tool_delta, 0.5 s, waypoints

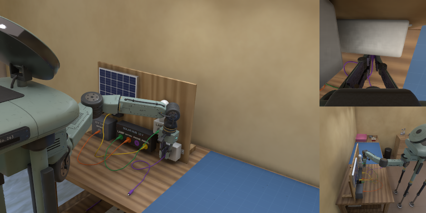R 72 751 1312, -7 99 14, 84 14 -52, 11. Base. Camera 809, 2 36 93, 100 -6 0

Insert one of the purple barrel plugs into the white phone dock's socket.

R500500500500501499517 B500500500
